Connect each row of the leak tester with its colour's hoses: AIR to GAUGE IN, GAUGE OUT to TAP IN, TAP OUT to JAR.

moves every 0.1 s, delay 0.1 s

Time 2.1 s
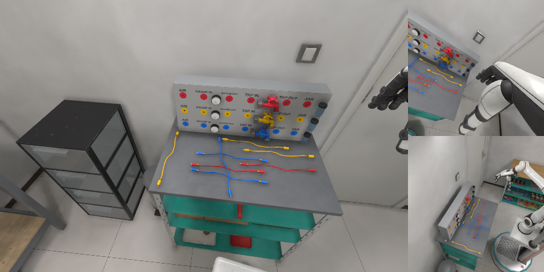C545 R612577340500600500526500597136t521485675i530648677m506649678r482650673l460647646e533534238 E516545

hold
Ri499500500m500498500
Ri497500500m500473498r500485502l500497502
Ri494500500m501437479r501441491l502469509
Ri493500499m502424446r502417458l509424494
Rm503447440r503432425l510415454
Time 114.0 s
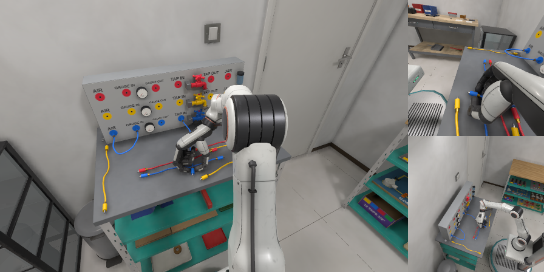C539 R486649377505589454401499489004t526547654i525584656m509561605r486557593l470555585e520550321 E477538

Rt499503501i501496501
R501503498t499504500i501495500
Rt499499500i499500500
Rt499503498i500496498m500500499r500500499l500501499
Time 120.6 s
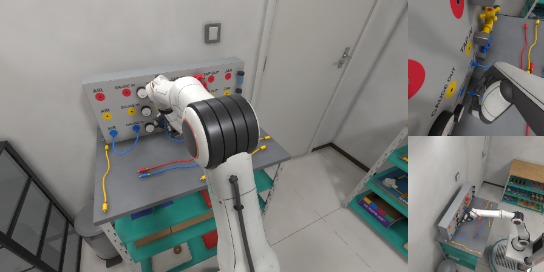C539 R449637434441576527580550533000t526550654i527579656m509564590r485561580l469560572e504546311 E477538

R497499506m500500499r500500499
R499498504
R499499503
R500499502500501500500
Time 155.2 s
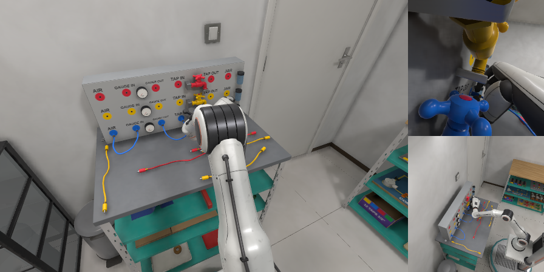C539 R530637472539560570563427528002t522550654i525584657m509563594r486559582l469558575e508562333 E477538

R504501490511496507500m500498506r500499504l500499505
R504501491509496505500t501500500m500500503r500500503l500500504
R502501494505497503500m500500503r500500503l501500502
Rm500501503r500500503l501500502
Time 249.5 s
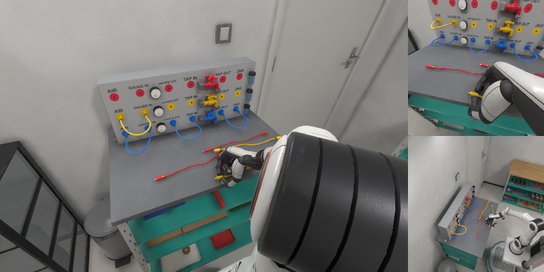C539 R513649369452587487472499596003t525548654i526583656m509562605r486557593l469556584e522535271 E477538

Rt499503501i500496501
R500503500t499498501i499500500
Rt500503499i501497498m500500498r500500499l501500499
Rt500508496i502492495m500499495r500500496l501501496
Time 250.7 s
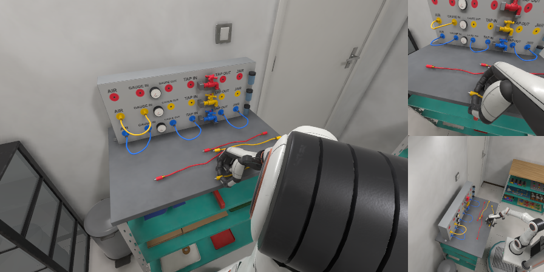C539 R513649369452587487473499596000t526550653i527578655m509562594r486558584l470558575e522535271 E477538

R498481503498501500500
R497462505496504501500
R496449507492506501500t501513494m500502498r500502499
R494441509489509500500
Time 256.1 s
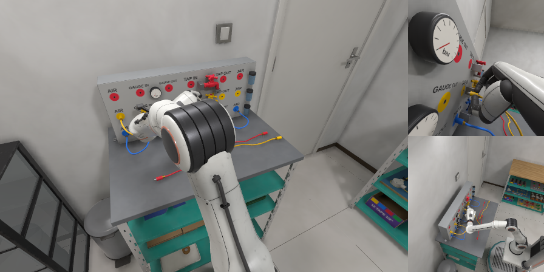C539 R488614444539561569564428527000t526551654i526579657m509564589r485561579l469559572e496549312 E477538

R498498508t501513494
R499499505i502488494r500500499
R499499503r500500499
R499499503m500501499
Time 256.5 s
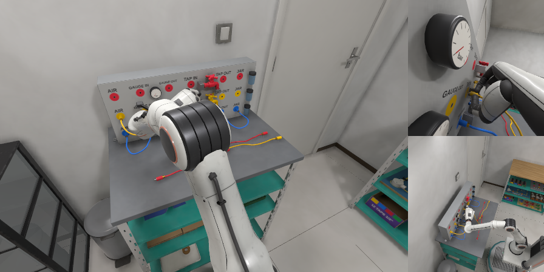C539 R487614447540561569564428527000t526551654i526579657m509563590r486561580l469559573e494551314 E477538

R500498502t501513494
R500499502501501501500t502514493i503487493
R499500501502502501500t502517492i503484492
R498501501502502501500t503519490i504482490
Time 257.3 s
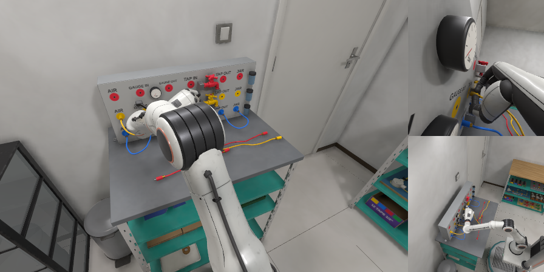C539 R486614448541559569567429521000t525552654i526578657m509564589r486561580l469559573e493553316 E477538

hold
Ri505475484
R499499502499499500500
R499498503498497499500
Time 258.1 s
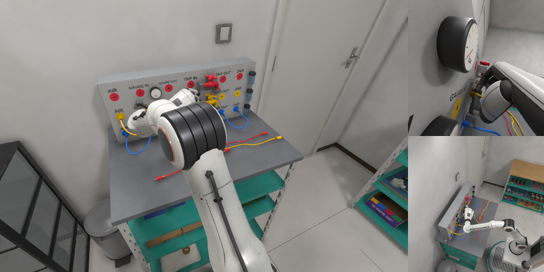C539 R486614449540560569566429524000t523552654i526579657m509564589r486561580l469559573e493553317 E477538

R497500509t505526485i506475483
R498499506498498499500
R499498506496495497500
hold
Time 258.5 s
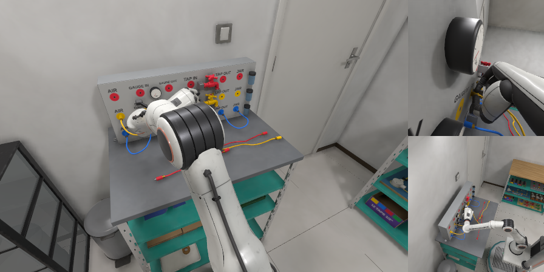C539 R485614450539561569565428526000t523552654i526578657m509564589r486561580l469559573e493553317 E477538

hold
R500499502t504522488i505478486
R502499498500500500500t502510496i502490495
R502499498t500499500i500500501
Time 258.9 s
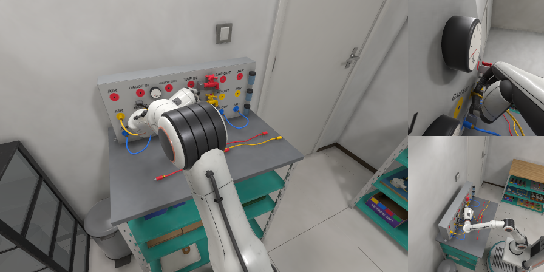C539 R486614449539561569564428527000t524552654i526578657m509564589r486561580l469559573e494552316 E477538

Ri500501500
Rt500498500i500502500
Rt500498499i500502499
Rt500497499i500503499
Ri499503500
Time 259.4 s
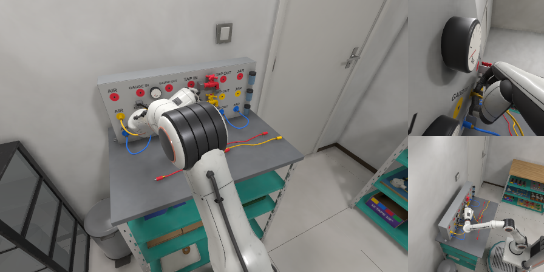C539 R486614449539561569564428527003t524548654i526581657m509564589r486561580l469559573e494552316 E477538

Rt500499500i499504500m500499503r500499502l500499502
R500498498t500501500m500499508r500500505l500500504
R499495493l500500504
R497490487m500499505r500499503l501500502
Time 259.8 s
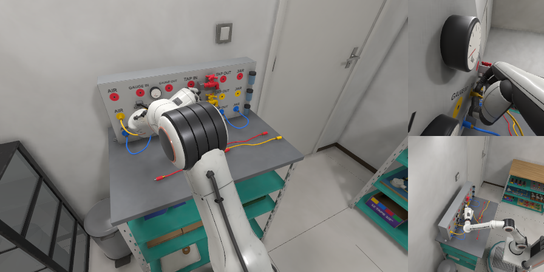C539 R486614449539561569564428527005t524547654i525585656m509563594r486561583l468559575e494552315 E477538

R494481479i500499500m500498505r500499503l500500502
R492473473499500500500t501497501i500503500m500498505r500496506l501497505
R491468471495498499500t501496501i500504500m500499505r500497505
R492468471490494498500r500498505l501499503
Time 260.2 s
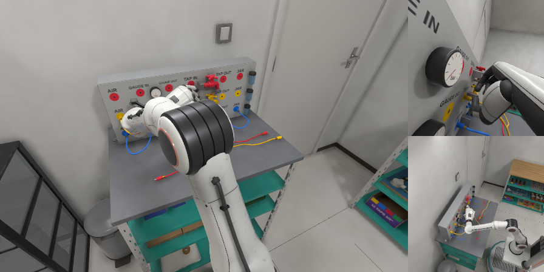C539 R483605439539561569564428528006t524546654i525587656m509561601r486558589l469557580e497546305 E477538

R495473476483488496500t500498500m499501503r500500503l501500502
R499482482478482495500m499501503r500500503l501500502
R501489486476479495500
R502493486475478495500l500499502
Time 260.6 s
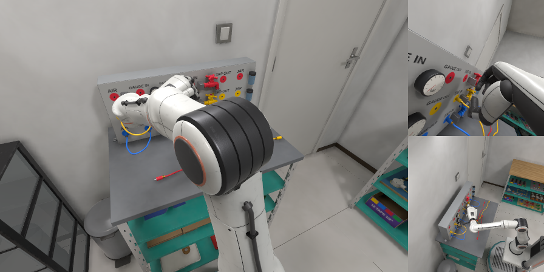C539 R480597430531576558550436558011t524544655i525590657m509562605r486557593l470556583e509538290 E477538

R503495484476478494500
R504497483477477494500
R504500483479477495500
R504503483482477496500
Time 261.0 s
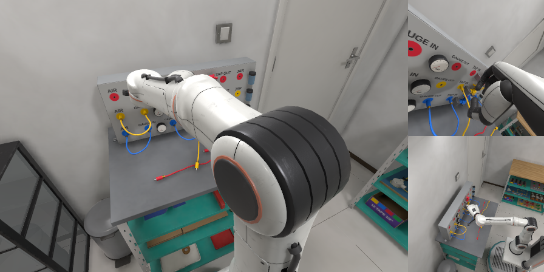C539 R480596422523590537520458589011t524543655i525590657m508562605r486557594l469555585e518535279 E477538

R504505484484478497500
R504507484485478497500
R504509485487479498500
R505511486488480498500
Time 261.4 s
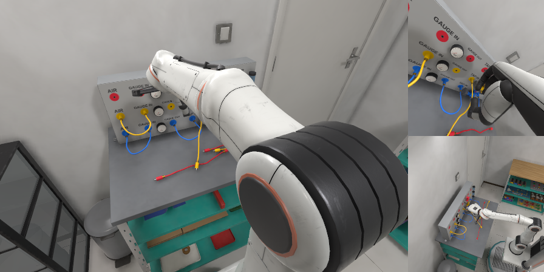C539 R481599414519595523487480597011t524543655i525590657m508562605r486557594l469555585e522535273 E477538

R506512486489480498500
R507513486490480498500
R507514485490480499500
R507516485490480500500
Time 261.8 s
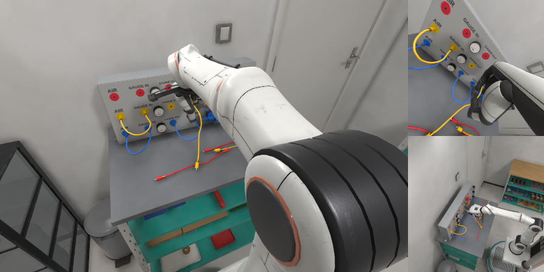C539 R484604408518597514458495591011t524543655i525590657m508562605r486557594l469555585e522535272 E477538

R508517485490478501500
R509519484491477501500
R511520483491477502500
R512522483491476503500
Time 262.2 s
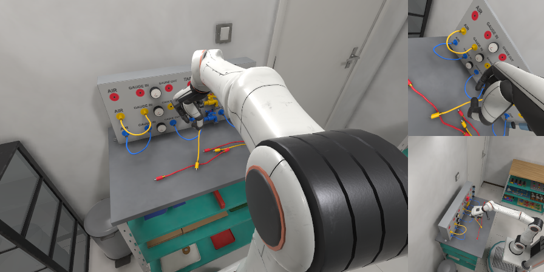C539 R487612401515599507430505572011t524543655i525590657m508562605r486557594l469555585e522535275 E477538

R514524483491474505500
R515526482492473505500
R516527482492473505500
R516527482492475505500
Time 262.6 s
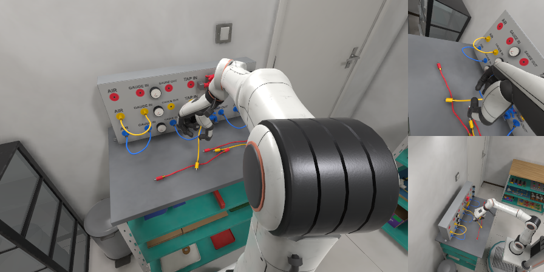C539 R492622393507600502408506539011t524543655i525590657m508562605r486557594l469555585e522536283 E477538

R514525485493478505500
R512523488495482505500
R508519493496488503500
R505516497496492502500
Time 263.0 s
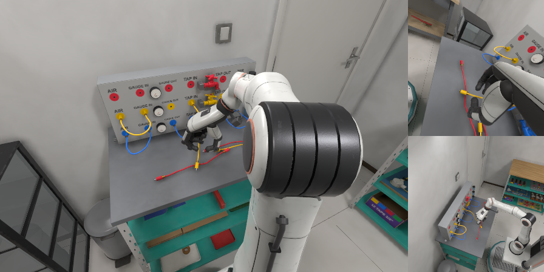C539 R497632387500600497400501509011t524543655i525590657m508562605r486557594l469555585e524538293 E477538

R503510499
R502505500
hold
hold
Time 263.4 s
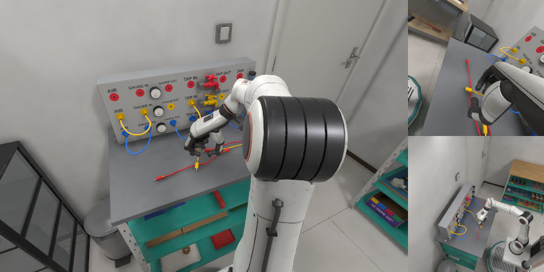C539 R498636387499600494400500504011t524543655i525590657m508562605r486557594l469555585e524539296 E477538

hold
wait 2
R493506495502502500500
R486512491503505500500
R483515488503507499500
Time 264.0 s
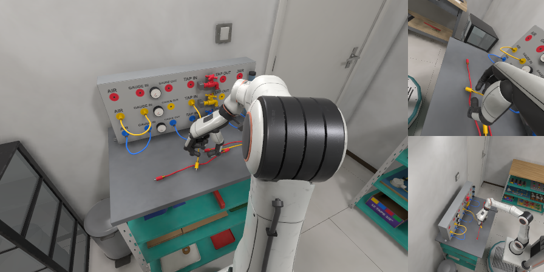C539 R496638386499600496400500506011t524543655i525590657m508562605r486557594l469555585e524538293 E477538

R484514490504506500500
R489513495503504500500
R495511500
R499509503
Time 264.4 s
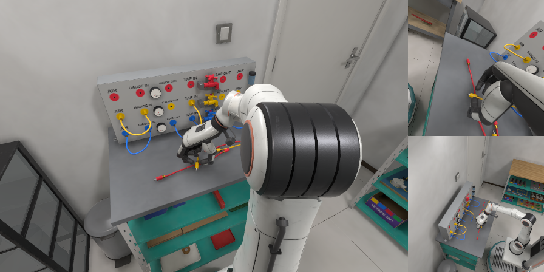C539 R490644383500600499401501514011t524543655i525590657m508562605r486557594l469555585e523537290 E477538

R501506503
R501504502
hold
R500501500
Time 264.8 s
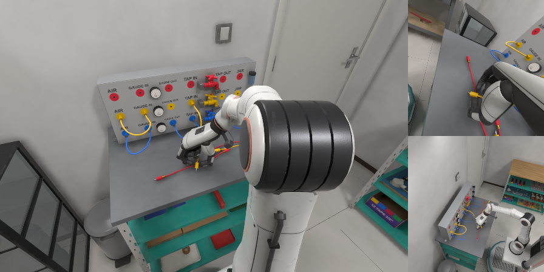C539 R490647384500600499401500514011t524543655i525590657m508562605r486557594l469555585e523537292 E477538

Rt500503500i500497500
Rt500505500i500495500
Ri500495500
Rt500503500i500495500
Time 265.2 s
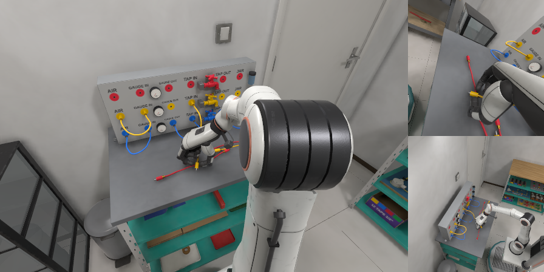C539 R490647384500600499401500514006t524547655i525587657m508562605r486557594l469555585e523537292 E477538

Rt500502500i501495500
Rt500502500i501495500
Rt500503500i501494500
Rt500499500i500499500
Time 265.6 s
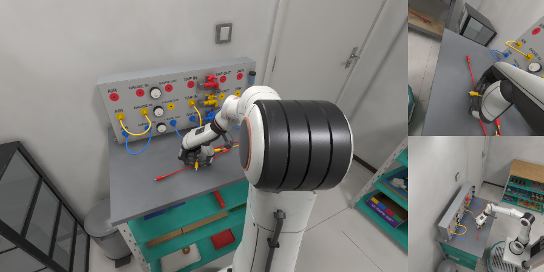C539 R490647384500600499401500514001t524549655i526582657m508562605r486557594l469555585e523537292 E477538

Rt500504498i500496497m500500498r500500498l501501498
Rt501509495i501491494m500500495r500500496l501501496
Rt502513494i502488493r500500496
Rm500500495r500500496l501501496
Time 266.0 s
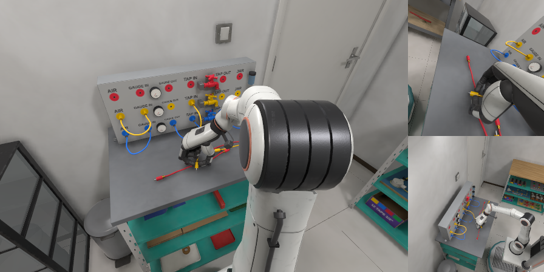C539 R490647384500600499401500514000t524550654i526579656m509562602r486557591l470556582e523537292 E477538

Rt502513495i502488495m500500496r500500496l501501496
Rm500500496r500501496
Rm500500496r500501496l500501497
R500497499i502488493m500500496r500501496l500501497
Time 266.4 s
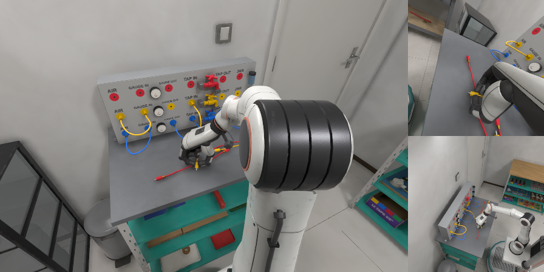C539 R490647384500600499401500514000t524551654i526579657m509562596r486557586l470557577e523537292 E477538

R497486500499504502500m500500496r500501496l500501497
R493473501498509504500m500500496r500501496l500501497
R488465501497515505500
R483461501496519507500m500502498r499502498l500501498
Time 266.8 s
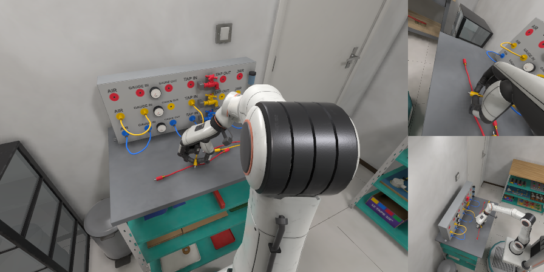C539 R488639385496600497403497523000t524551654i526579656m509562591r486558581l469559573e523536287 E477538

R479460501496521508500
R477462502496522509500
R475466503496523509500m500501499r500502499
R475469505496523509500
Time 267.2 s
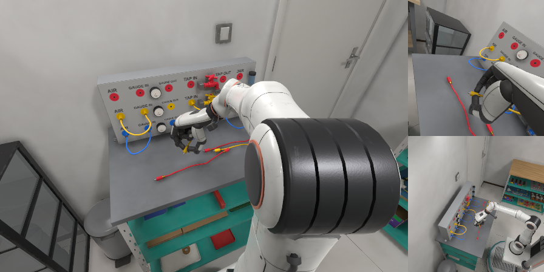C539 R478623386483598494416489553000t524551654i526579656m509564590r486560580l469559572e522535276 E477538

R475473506496523509500
R477478507497523508500
R480485509497523506500
R484489510497523505500
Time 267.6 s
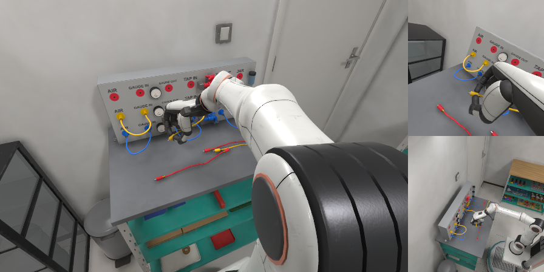C539 R466612389470595495441485579000t524551654i526579656m509565589r486561579l469559572e523535268 E477538

R489493512497523504500
R494494513498522503500
R496496513498520503500
R496497514499518503500
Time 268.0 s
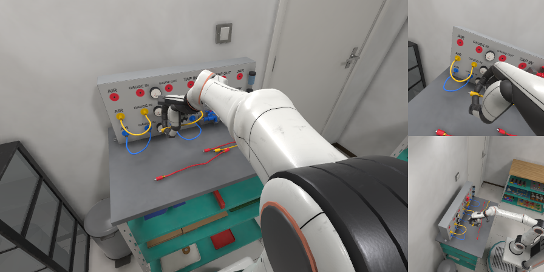C539 R462609394464593501471488595000t524551654i526579656m509565589r486561579l469559572e524535265 E477538

R497497515499517503500
R497498515499516503500
R496499514499515502500
R496500513499515502500
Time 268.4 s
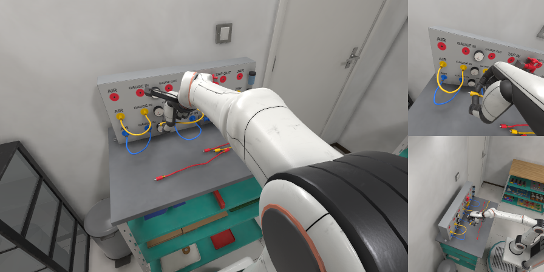C539 R460608401460591508496490599000t524551654i526579656m509565589r486561579l469559572e524535267 E477538

R497501514498516503500
R498501515498516503500
R499502517498517503500
R500502518498519504500
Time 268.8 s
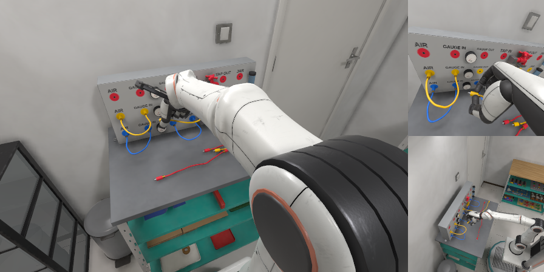C539 R458609408459590514519494598000t524551654i526579656m509564589r486561579l469559572e522535272 E477538

R502502520496522504500
R504501521495524504500
R505502520494524505500
R505503518493523507500
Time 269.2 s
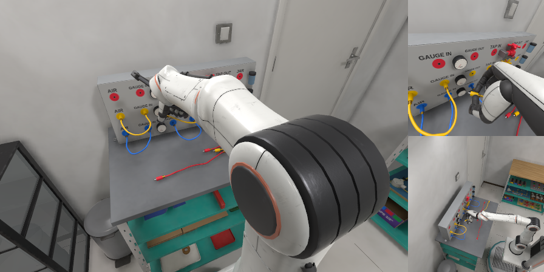C539 R459609417459589521550502587000t524551654i526579656m509565589r486561579l469559572e517536282 E477538

R505504515492522508500
R505506513490521509500
R506507514490519511500
R507507515490518513500
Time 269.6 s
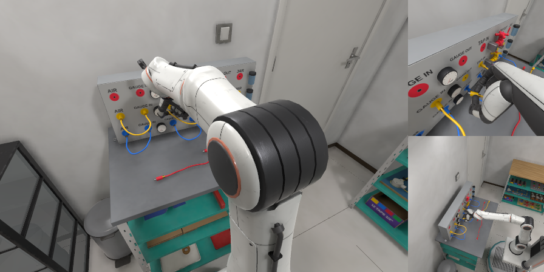C539 R460612424455586523573521565000t524551654i526579656m509564589r486561579l469559572e513538292 E477538

R508505515491516514500
R507504514493514514500
R506504511494511512500
R504503508495508510500
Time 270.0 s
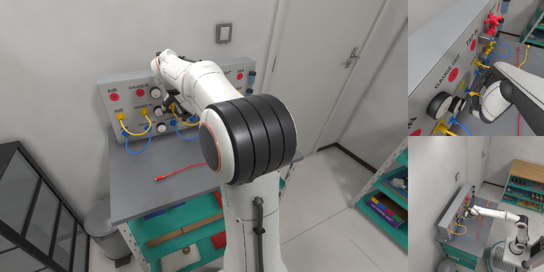C539 R462614430444579525579543542000t524551654i526579656m509565589r486561579l469559572e512541300 E477538

R503501505497506508500
R502500503498504505500
R501500501499502503500
hold
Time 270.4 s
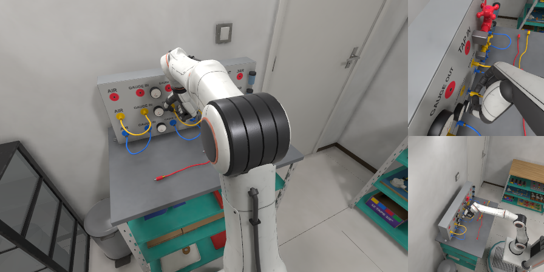C539 R463615433438574526578553533000t524551654i526579656m509565589r486561579l469559572e512541303 E477538

hold
hold
hold
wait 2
R498498503499503499500t503520490i504483490m500499501r499500501l500500501
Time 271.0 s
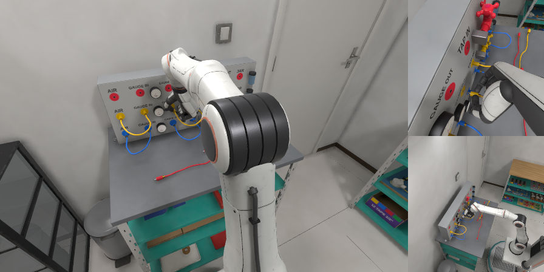C539 R463615433438574526577554533000t524551654i526579656m509564589r486561579l469559572e512541303 E477538

R496498507498506499500t504525486i505478486
R496498507t504526485i505477485
R497499506t504526485i506476485r500500499l501500500
R498498504i505476485m500501499
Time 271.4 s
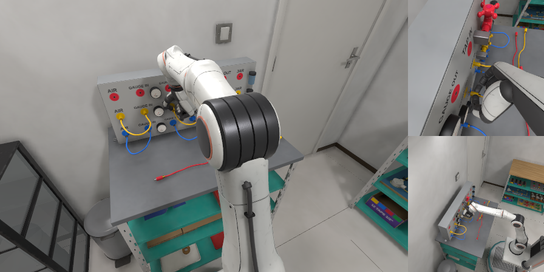C539 R461615436440575528580554528000t525552654i526579656m509563590r485561580l468560573e510543307 E477538

R499499503
R500500502500501500500
R500499502499502500500
R499498501499502500500
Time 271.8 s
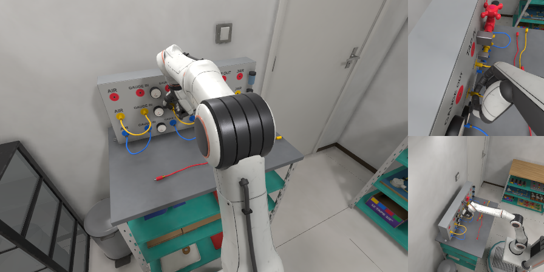C539 R461615437440575528580554527000t524552654i526579656m509564589r486561580l469560572e509544308 E477538

R498497501499502500500
R498498501499503500500
R499499502
R499499502500501500500
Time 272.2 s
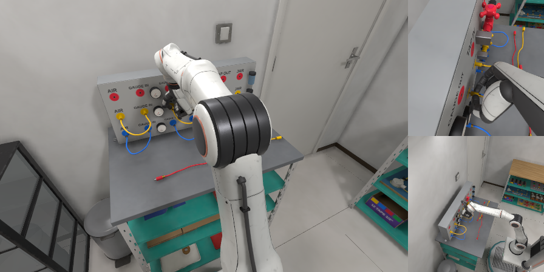C539 R460614437441576529581554523000t524552654i526579656m509564589r486561580l469560572e508545309 E477538

hold
hold
hold
R499498503499502499500
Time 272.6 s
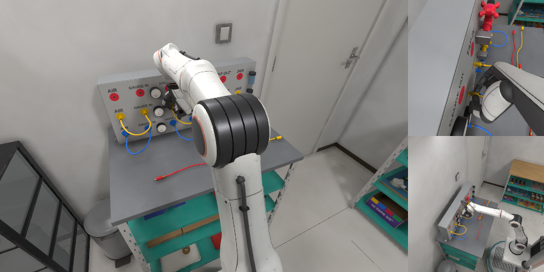C539 R460615437442576529581554522000t524552654i526579656m509564589r486561580l469560572e508545309 E477538

R498497504498504499500
R498497506498504499500
R498497507
R496498508499502500500
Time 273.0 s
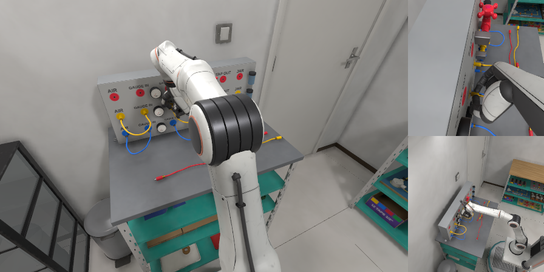C539 R460614438444577530583553516000t522552654i526579656m509564589r486561580l469560572e506547313 E477538

R495499508499502500500t506525486i505475484
R496499508501499500500
R498499508503495501500
R499499506503495501500
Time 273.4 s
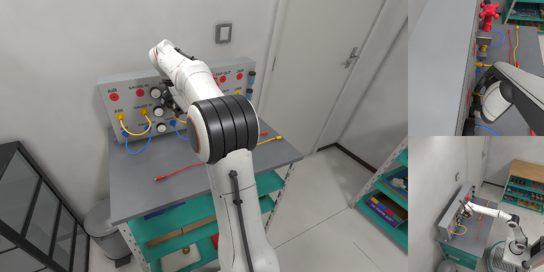C539 R459614440443577530582554517000t520553654i526579656m509564589r486561580l469560572e506547313 E477538

R499498505502497500500
R498498505
hold
R498498504t506522489i504478487
R500499502501496500500t503509496i502490495
